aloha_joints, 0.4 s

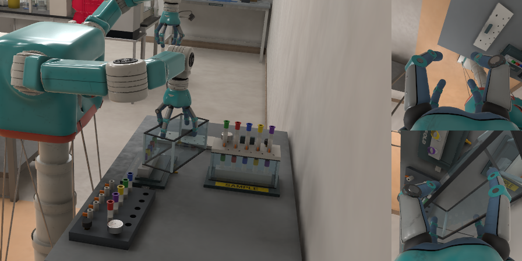R joints 90 49 -72 107 -83 90 -80, 422 -135 1029, 1 0 -100, 92 -38 1, 94, tips 0 -46 121, 73 0 123, 0 62 123, -73 0 123. L joints 67 106 -39 115 -62 106 12, 317 440 1168, -1 0 -100, 92 -39 -1, 71, tips 0 42 123, 42 0 123, 0 -42 123, -42 0 123. Torso joints 462. Base. Camera 551 -1518 1555, -5 93 -36, 99 8 8
[1.174, 1.850, -0.686, 2.012, -1.090, 1.844, 0.205, 0.56, 0.000, 0.042, 0.123, 0.042, 0.000, 0.123, 0.000, -0.042, 0.123, -0.042, 0.000, 0.123, 1.564, 0.851, -1.265, 1.872, -1.442, 1.565, -1.403, 0.75, 0.000, -0.046, 0.121, 0.073, 0.000, 0.123, 0.000, 0.062, 0.123, -0.073, 0.000, 0.123, 0.462, 0.000, 0.000, 0.000]

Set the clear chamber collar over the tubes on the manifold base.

[1.173, 1.851, -0.687, 2.012, -1.090, 1.843, 0.204, 0.56, 0.000, 0.043, 0.123, 0.042, 0.000, 0.123, 0.000, -0.042, 0.123, -0.042, 0.000, 0.123, 1.627, 0.631, -1.252, 1.880, -1.437, 1.579, -1.488, 0.63, 0.000, -0.028, 0.117, 0.073, 0.000, 0.123, 0.000, 0.038, 0.124, -0.072, 0.000, 0.123, 0.462, 0.000, 0.000, 0.000]
